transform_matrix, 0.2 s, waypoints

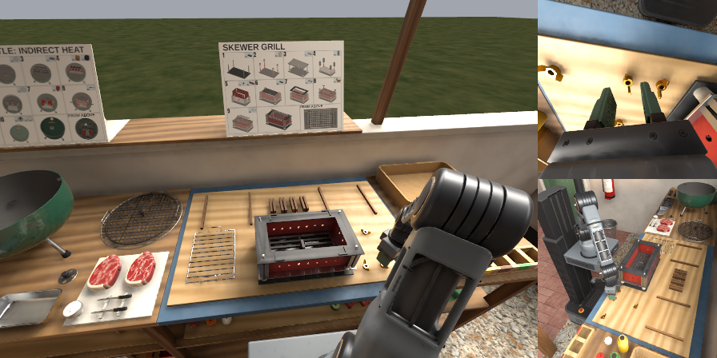R 367 -272 65, 1 0 -100, -35 94 0, 40. Base. Camera 25 158 718, 77 -7 -63, -9 -100 0
matrix: -0.936 -0.352 0.009 0.367 -0.352 0.936 0.000 -0.272 -0.008 -0.003 -1.000 0.065; gripper: 0.040
base: 0.000 0.000 0.000

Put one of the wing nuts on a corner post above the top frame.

matrix: -0.936 -0.352 0.008 0.367 -0.352 0.936 -0.001 -0.272 -0.008 -0.004 -1.000 0.034
base: 0.000 0.000 0.001
